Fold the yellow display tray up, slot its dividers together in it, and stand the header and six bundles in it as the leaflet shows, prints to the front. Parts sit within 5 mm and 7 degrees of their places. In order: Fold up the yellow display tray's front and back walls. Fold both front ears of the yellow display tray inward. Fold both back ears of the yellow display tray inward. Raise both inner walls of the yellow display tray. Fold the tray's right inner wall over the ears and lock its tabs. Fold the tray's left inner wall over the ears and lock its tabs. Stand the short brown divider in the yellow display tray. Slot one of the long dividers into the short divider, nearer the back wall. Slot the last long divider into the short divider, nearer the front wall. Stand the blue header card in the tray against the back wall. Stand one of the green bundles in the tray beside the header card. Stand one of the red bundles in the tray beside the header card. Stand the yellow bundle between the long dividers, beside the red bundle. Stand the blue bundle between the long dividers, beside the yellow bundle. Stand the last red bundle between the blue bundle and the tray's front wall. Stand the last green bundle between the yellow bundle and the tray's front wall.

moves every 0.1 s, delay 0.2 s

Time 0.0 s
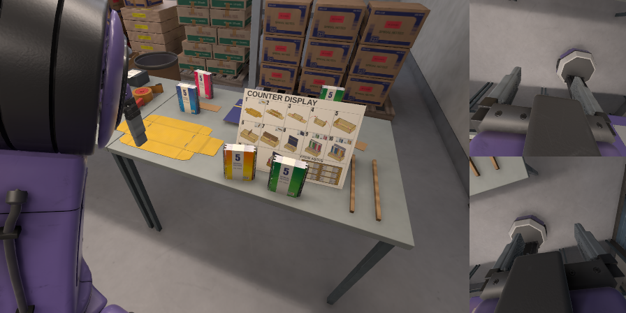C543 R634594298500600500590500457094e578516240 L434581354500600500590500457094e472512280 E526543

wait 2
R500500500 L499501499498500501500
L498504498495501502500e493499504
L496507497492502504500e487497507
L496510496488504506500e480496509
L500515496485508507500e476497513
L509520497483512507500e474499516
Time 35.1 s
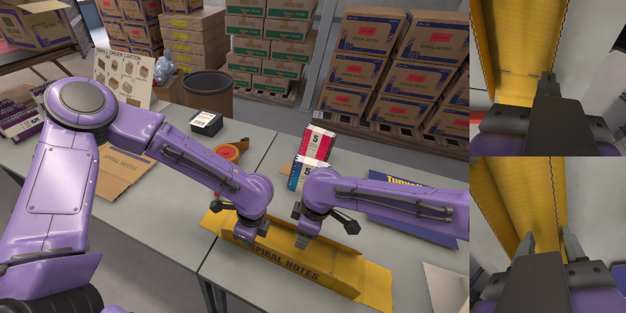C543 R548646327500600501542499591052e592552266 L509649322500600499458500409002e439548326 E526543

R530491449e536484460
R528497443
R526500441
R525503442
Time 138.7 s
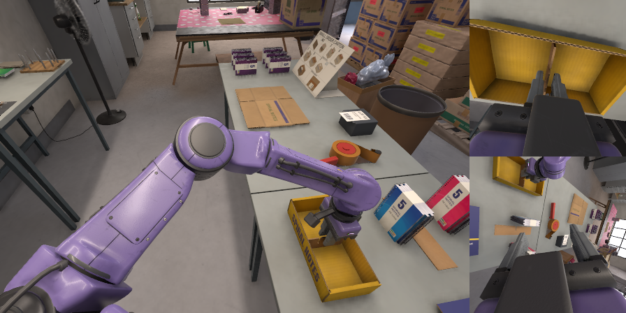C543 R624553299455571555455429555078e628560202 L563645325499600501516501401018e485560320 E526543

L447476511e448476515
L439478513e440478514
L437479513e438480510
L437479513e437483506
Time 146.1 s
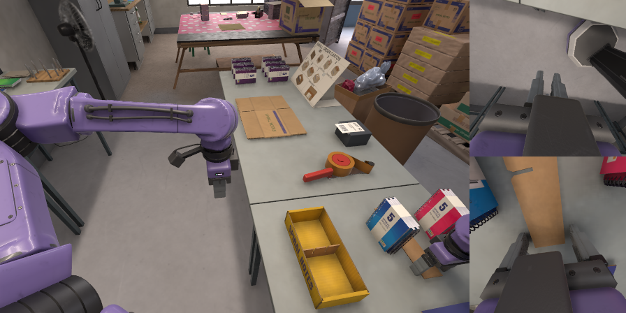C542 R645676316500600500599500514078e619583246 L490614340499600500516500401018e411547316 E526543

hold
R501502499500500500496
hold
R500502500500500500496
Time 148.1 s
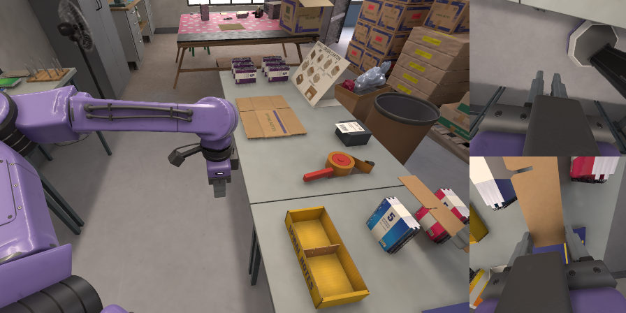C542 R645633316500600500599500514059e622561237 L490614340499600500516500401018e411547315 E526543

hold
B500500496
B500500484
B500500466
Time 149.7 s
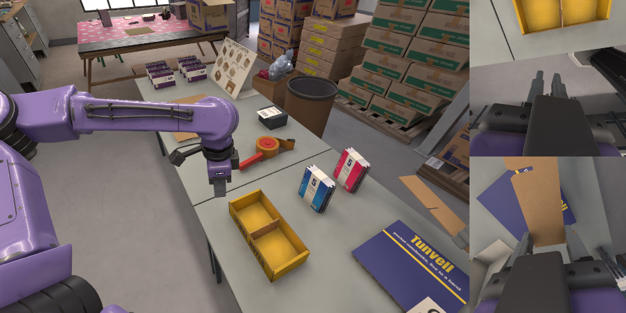C542 R645632316500600500599500514059e622561237 L490613340499600500516500401018e411547316 E526543

R501500499
hold
hold
hold
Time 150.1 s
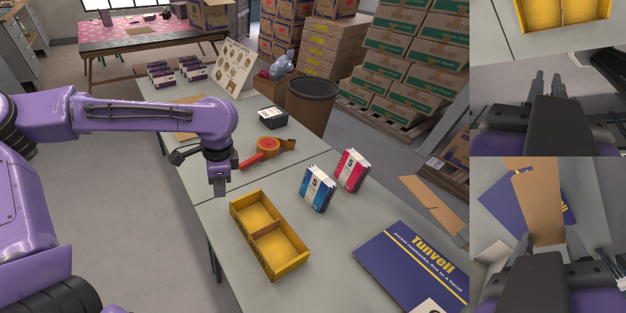C542 R645632316500600500599500514059e622561237 L490613339499600500516500401018e410547315 E526543

R484494507504488502500 L500500500500500500508
R468487514508475505500
R453481521513462507500
R445477523516456507500
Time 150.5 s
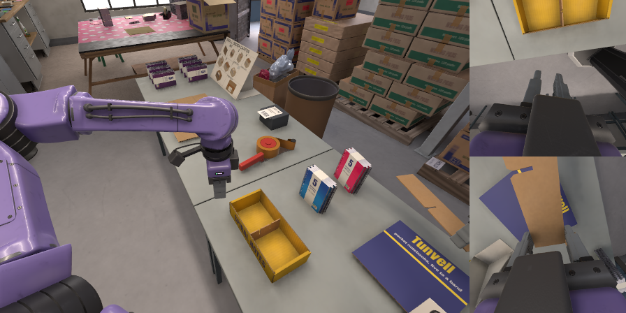C543 R643632317499600501598501520059e622561237 L490613339499600500516500401026e410547315 E526543

R441476525518454505500e505504490 L499500500
R440475526520453504500e504505494 L502499500499499499500
R440476526521454502500e504509494 L517492499494495495500
R440475526523454500500 L535485497487489491500
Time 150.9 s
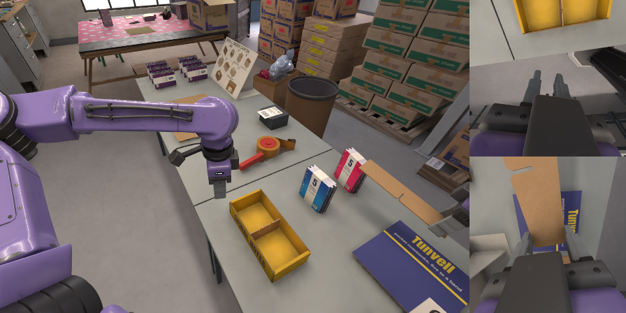C543 R625624325488598516576499565059e624560233 L490613339499600500516500401026e411547315 E526543

R440475526525455498500 L552477497481484487500
R441475526526456497500 L561473496476482485500
R441475526528457495500 L566470496474481485500e536499515
R440474526529458493500 L567469496472481485500e538503516
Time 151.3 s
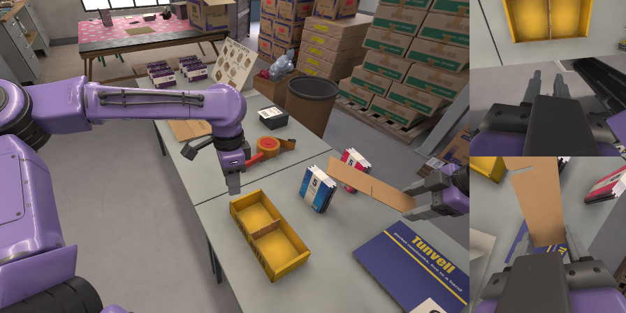C543 R605616333476592531534478592059e625563233 L501608339510599486527484405026e416545317 E526543

R439473526531459491500 L567468496471481487500e539507516
R440473526531461490500 L566468496471482488500
R444475524531464490500 L561473495472484490500
R451478521528469490500e495512515 L554480493476487491500
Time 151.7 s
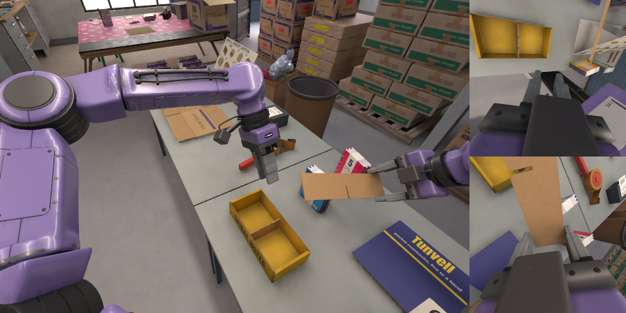C543 R585607342464582545486448584059e624565235 L523598338530587461541451423026e429545323 E526543

R466485515520479493500e497510509 L541494489483491494500
R481492508e498507506 L528508486
L519517483
L515520483
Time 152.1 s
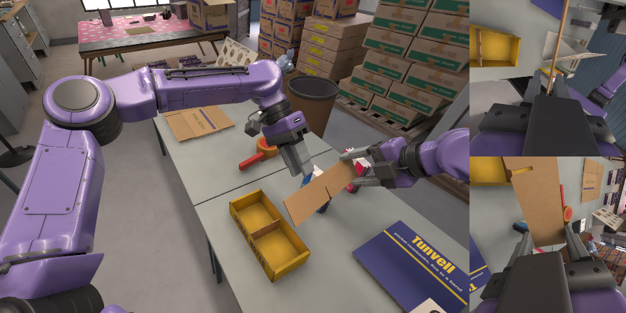C543 R570601348456571554456430557059e622568239 L540593335543572446545431444026e440548326 E526543

L510515487
hold
hold
R500500500
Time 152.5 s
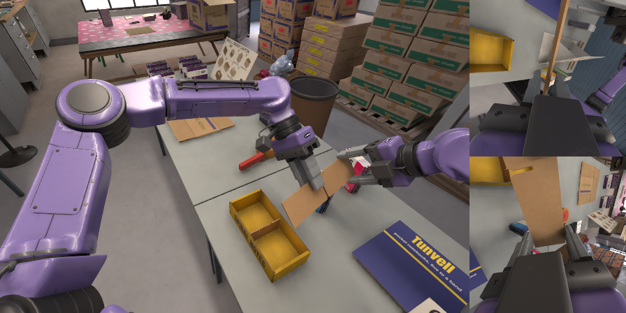C542 R569600349455571555455429555059e622569240 L544599330544571445545429445026e443549327 E526543

hold
hold
L500500500500500500494
hold
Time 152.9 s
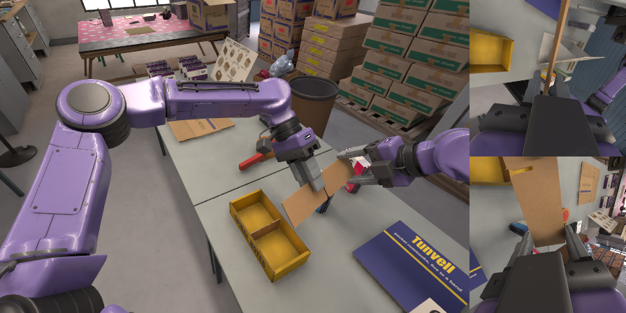C543 R569600349455571555455429555059e622569240 L545599330545571445545429445026e444550327 E526543

L500500500500500500494
hold
L500500500500500500495
hold
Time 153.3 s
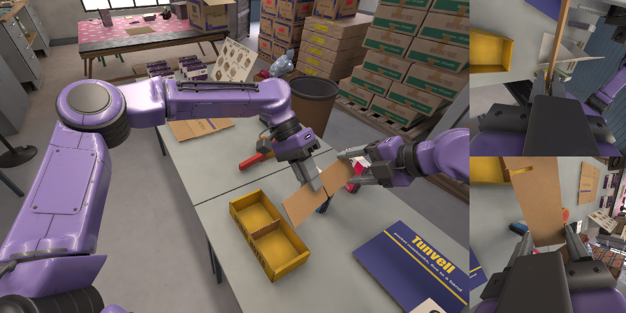C543 R569600349455571555455429555059e622569240 L545599330545571445545429445014e443550327 E526543

L500500500500500500497
hold
L500500500500500500497
hold
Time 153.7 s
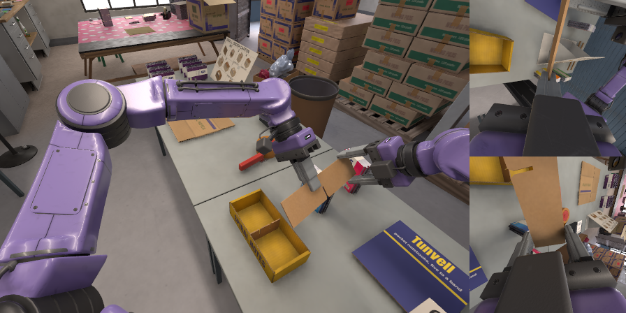C543 R569600349455571555455429555059e622569240 L545599330545571445545429445003e443550327 E526543

hold
L500500500500499500504
hold
hold
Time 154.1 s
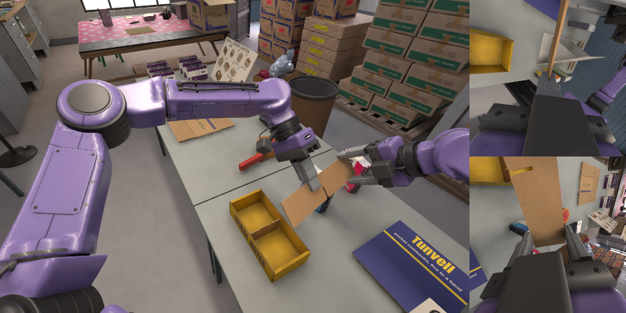C543 R569600349455571555455429555059e622569240 L545599330545571445544429445002e443550327 E526543

hold
hold
hold
R500500499500500500519
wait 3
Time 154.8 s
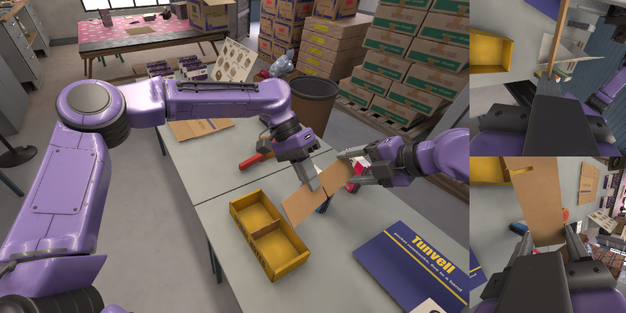C543 R569600349455571555455429555059e622569240 L545599330545571445544429445002e443550327 E526543

R503495496
R509486489
R514476482 L497508502500496505500
R518471476 L493521506501489515500
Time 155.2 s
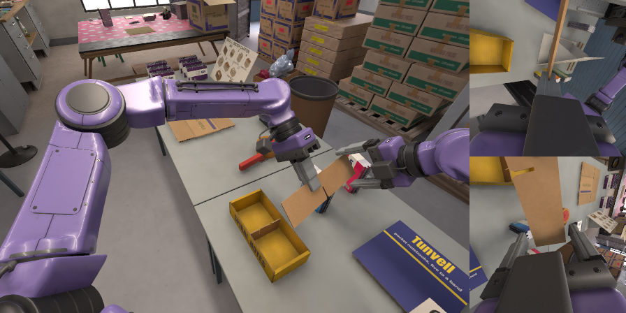C543 R570600348455571555455429555078e623569239 L545599330545571445545429445002e443550327 E526543

R516468469 L489536509503481523500
R513467460500500500500 L487545511504476527500
R509465452 L486547510505472528500e515481491
R507465447 L485545509507470529500e520479488
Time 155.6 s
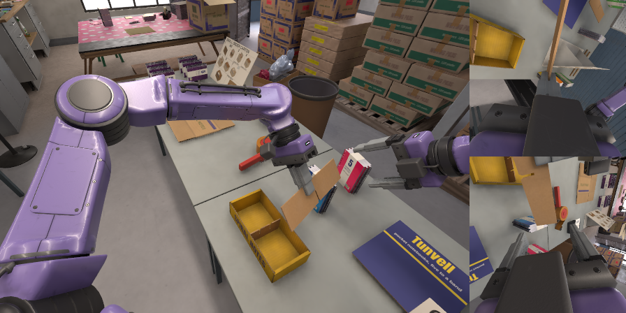C543 R575590340455571555455429555078e625566232 L542606332540578452563439452002e445547326 E526543

R506465445 L485543508509467528500
R506465445 L484543508510466527500
R505467447 L484545508512465525500
R505469451 L483546508513464523500
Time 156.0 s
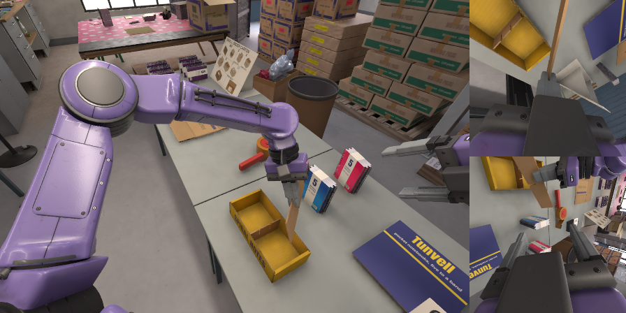C543 R578579323455570555455429554078e629564218 L538622335525592469591467476002e451541323 E526543

R503476462 L484545508514464520500
R502486477 L484543508515465517500
L487534507513472513500
L492521504509483508500
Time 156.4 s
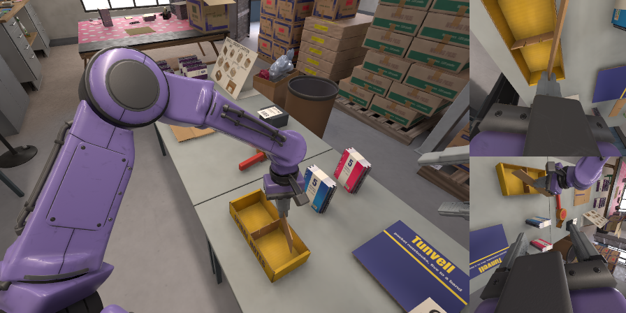C542 R579570309455570556455429554078e629563205 L533635337510599487599491509002e464534316 E526543

hold
L499502500
hold
hold
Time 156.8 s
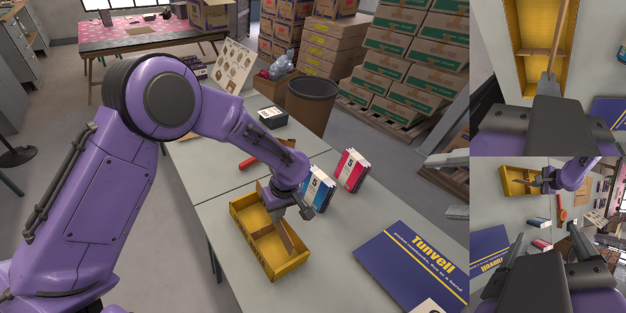C543 R580568306455570555455429555078e629563203 L530644339500600500594500533002e476532309 E526543

L500505499
L501510499e501507506
L501514499499500500500e502509507
L501514499499499499500
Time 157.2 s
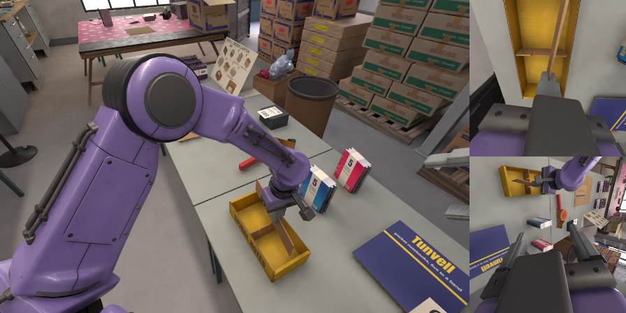C543 R580568306455571555455429555078e629563203 L530644339500600500594500533002e476532309 E526543

L502511500499491499500
L503508501500484500500
L503506501500484500500
L503506501
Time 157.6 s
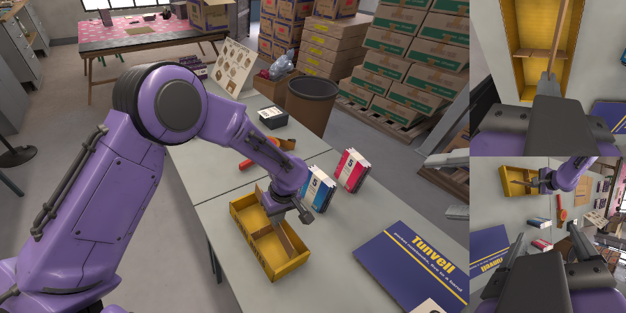C543 R580568306455571555455429555078e629563203 L530649338501600499593500537002e477535311 E526543

L501508500
L500509501
L499512500
L500514500
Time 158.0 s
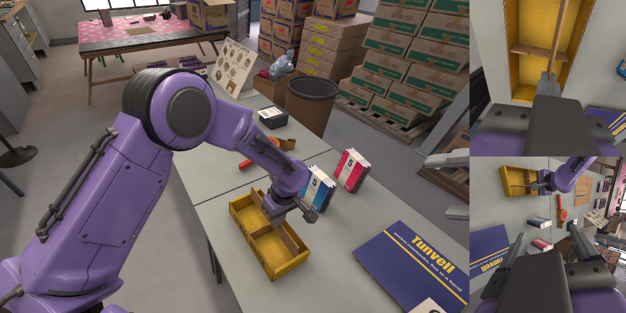C543 R580568306455571555455429555078e629563203 L531651339500600499588500548002e480536310 E526543

L500516500
L500516500
L500517499
L500517500
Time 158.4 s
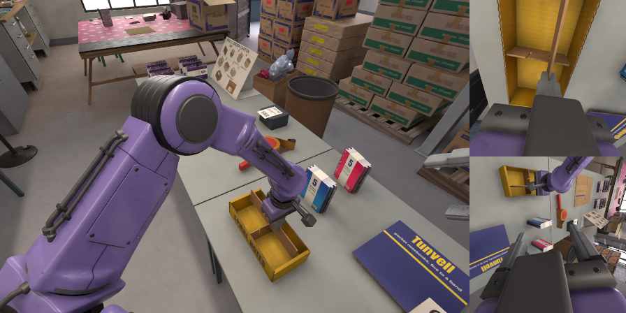C543 R580568306455571555455429555078e629563203 L531656339500600499588500548002e481539311 E526543

L500517500
L499516500
L499514500
L499512499
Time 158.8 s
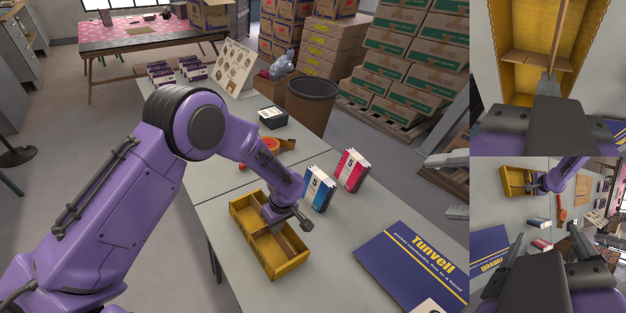C543 R580568306455571555455429555078e629563203 L531662339500600499588500548002e484542312 E526543

hold
hold
L500502500
hold
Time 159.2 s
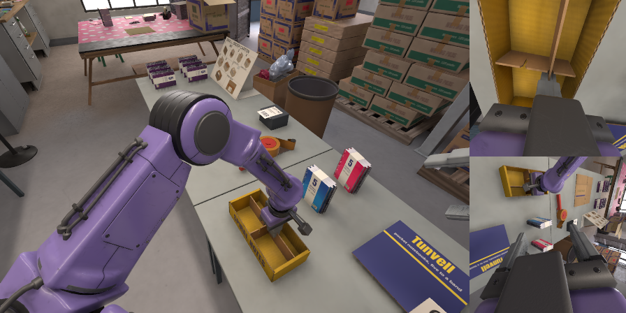C543 R580568306455571555455429555078e629563203 L531665339500600499588500548002e485545313 E526543

hold
R513512495495505502500 L500502500500500500516
R526525490489510503500
R540538484484515505500
R546544481482518505500 L501497500
R550547479481520505500 L500486500
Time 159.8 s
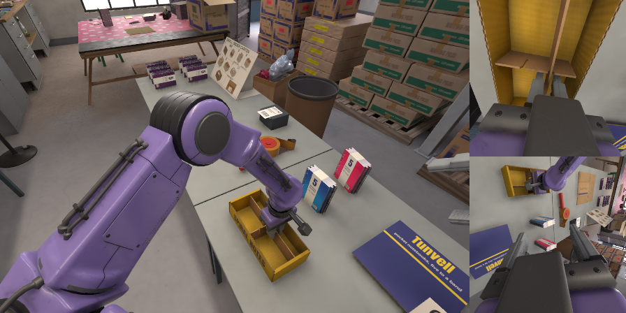C543 R583571305456572554459431560078e630564201 L531666338501600499588500548018e485545313 E526543

R550548478481521505500 L498473501e489483497
R550549478481521504500 L491465503e481476497
R550549478481521504500 L481464507e474474498
R551549478482522503500 L466469514e467475501
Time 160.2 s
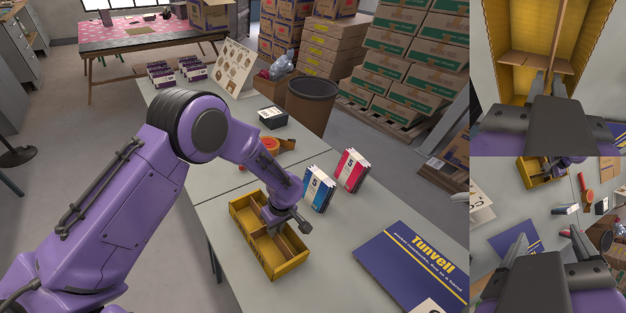C543 R599586299462580546478444580078e629569194 L531662339501600499588500548018e484543312 E526543

R551548478482523502500 L452474521e459478504
R551548478483523501500 L442478525e453480505
R550548479483524501500 L438479526e451482504
R550548479484524500500 L437479525e450485503
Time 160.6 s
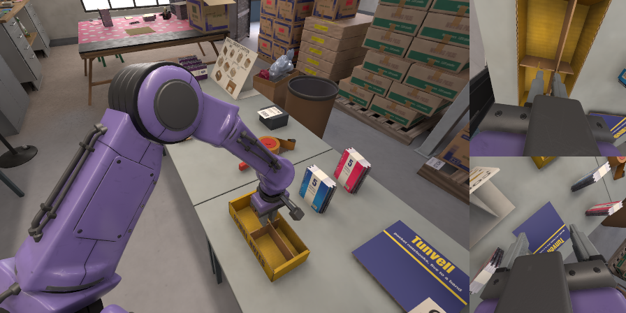C542 R616603292469588537502461592078e628573189 L522651343501600500588500548018e474534312 E526543

R550548478484524500500 L438479525e450487501
R551548478485525499500 L438480525e450490499
R551548478485525498500 L438480526e451492496
R551548478486525497500 L437480526e452494494
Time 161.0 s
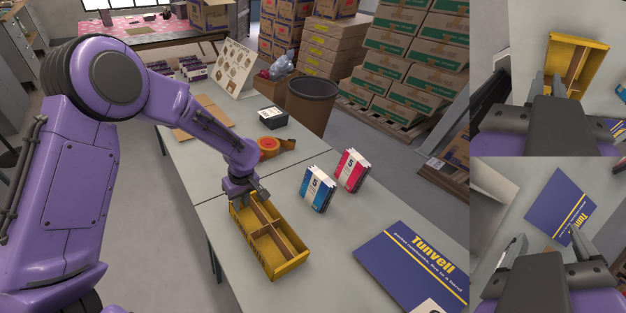C543 R633619285477593528528479594078e628575188 L501644351501600499588499548018e457528313 E526543

R551547478487525497500 L437479526e454496493
R551547478488526496500 L437479526e455498492
R551547478488526495500 L438479526e458501491
R551547479489526494500 L441481525e463503491
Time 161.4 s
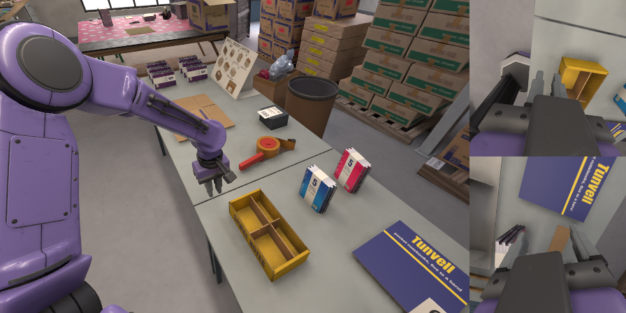C543 R650635277485597517554494584078e629576190 L481637359501600499588499547018e440526311 E526543

R551546479489525494500 L448483522e469504492
R548543481490524494500e504509524 L464489515e482502495
R543538483492522494500 L481494508e491501498
R529526489495515495500
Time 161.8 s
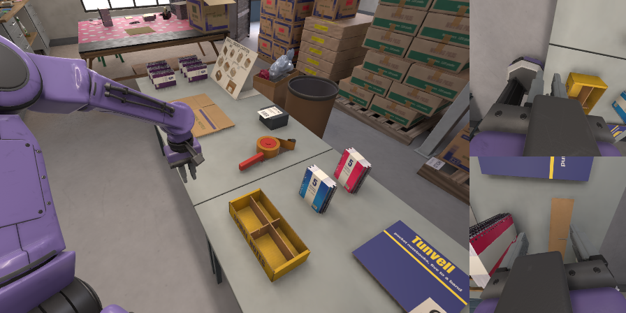C543 R667650270493600507576501565078e630577195 L461631367501600499588499547018e427527308 E526543

R516514494
hold
hold
hold
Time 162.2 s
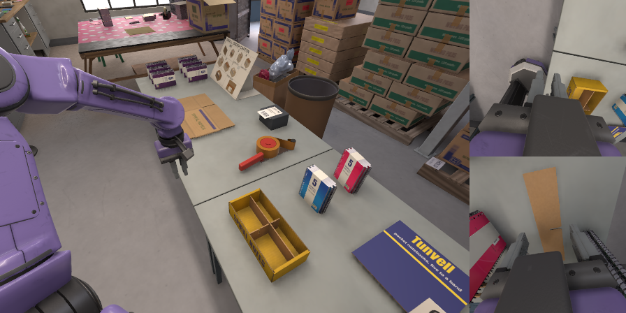C543 R678661265499600500587501549078e630580202 L456630369501600499588500547018e424527308 E526543

hold
hold
R500513501
R500526501
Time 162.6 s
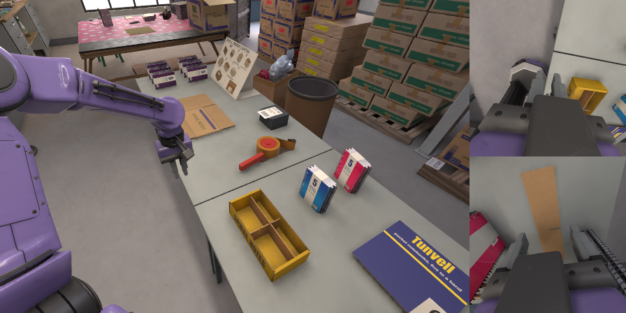C543 R678661266500600500587500548078e631580202 L457630369501600499588500548018e425527308 E526543

R500535501
R500535501
R500529500
R500521500
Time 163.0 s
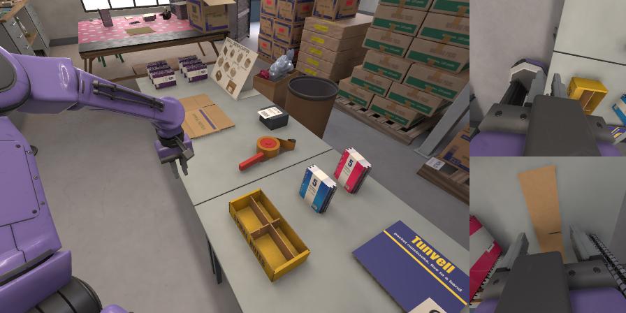C542 R678667266500600500587500549078e631581204 L457630369501600499588500548018e425527308 E526543

R500512500
hold
hold
hold
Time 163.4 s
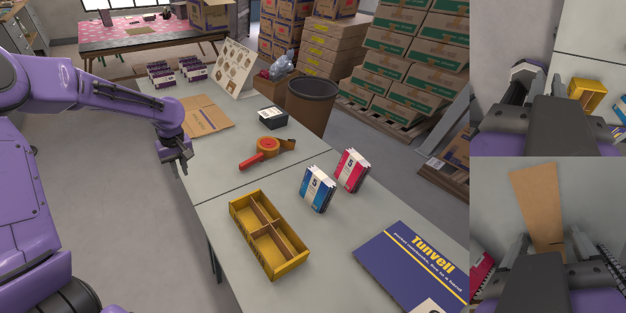C543 R678676266500600500587500549078e630584208 L457630369501600499588500548018e424527308 E526543

hold
R500501500500500500496 L501500500500500500508
hold
R500501500500500500496
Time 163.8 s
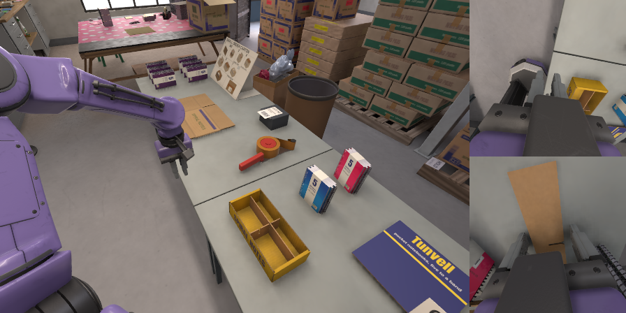C543 R678676266500600500587500549078e631584208 L457630369501600499588500548019e425527308 E526543

hold
R500501500500500500496
hold
R500501500500500500496
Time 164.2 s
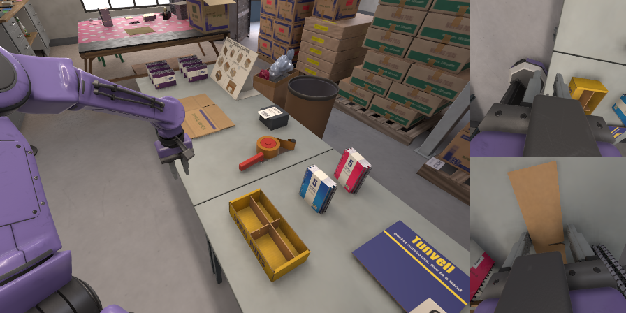C543 R678676266500600500587500549066e631584208 L457630369501600499588500548026e425527308 E526543

hold
R500501500500500500496
hold
R500501500500500500496
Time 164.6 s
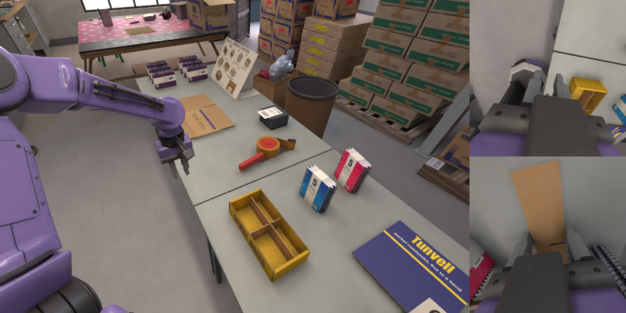C543 R678676266500600500587500549062e631584208 L457630369501600499588500548026e425527308 E526543

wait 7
R499494501 L508499496500509499500
R498482503500501501500 L523498489499525497500
R491471513502504504500 L538497482499541495500e489509503
R479468527504508508500 L548496477499553493500e487513506
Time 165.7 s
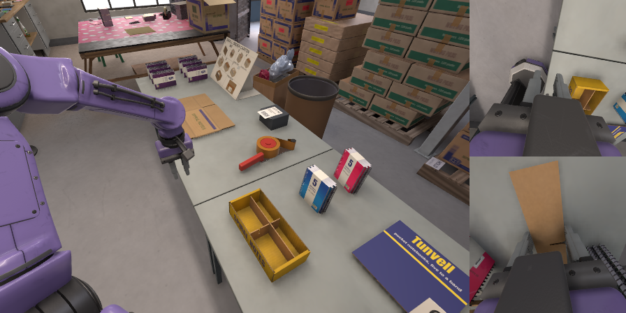C543 R678675266500600500587500549059e630584207 L458630368501600499590499543026e424527308 E526543

R468469541505511512500 L553496475500558491500e487516509
R462470549505513515500 L555496475501560490500e490517511
R459471552505514516500 L555495475503560490500e494518513
R459471552505515517500 L555495474504561489500e497519514
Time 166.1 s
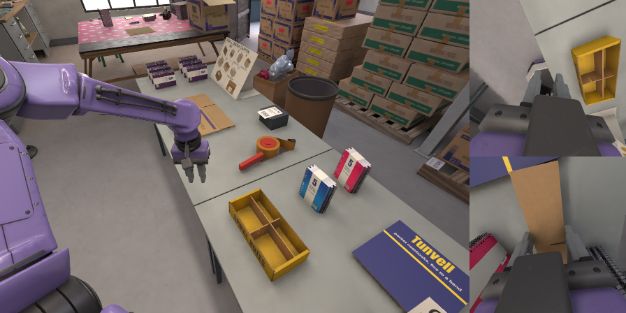C542 R671665275491600504591506540059e631581208 L474628361507600496599492486026e421530310 E526543

R457471550504515517500 L555495473505561488500e501519515
R455471549503515518500 L556495473506560488500e505519517
R451473547503514518500 L556496474507560487500
R447475543502514518500e497498515 L556495474508559487500
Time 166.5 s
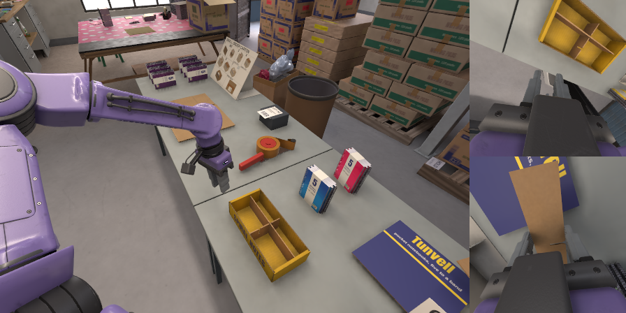C542 R657655292474596512594522525059e630579215 L492627353515599492565484425026e420536314 E526543

R443478539502514519500e498501509 L555496474509559486500
R440480534501514519500 L556495473511559485500
R437482529501513520500 L556495473512559484500
R434484525500513519500 L556495473513558484500
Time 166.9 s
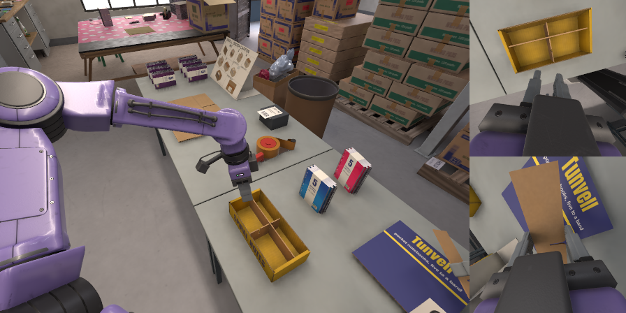C543 R640647306458589520591541510059e629578220 L510625344523597489501488401026e424542319 E526543

R432485522500512519500 L556495473514558484500
R432486521499512520500 L556495473515557483500e528521515
R432487520499511520500 L556495473516557482500e529524514
R432487519498511520500 L556495473518556482500e531525513
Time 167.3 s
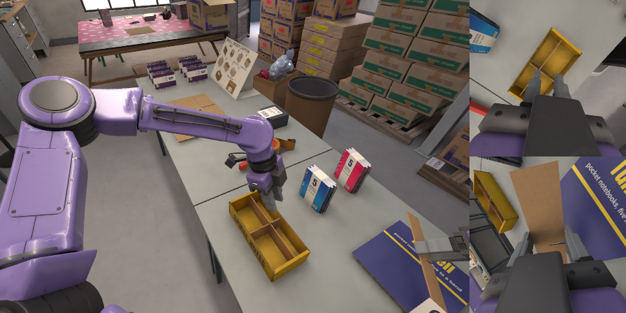C543 R618642315444578527581559497059e629578221 L529623336530594485438508422026e432547325 E526543

R432487519498510520500 L556496474519556481500
R433486519497510520500e498507507 L556495473520555481500
R435487518497509520500e497511511 L554497474520552481500
R440488517497508519500 L551500476519547482500
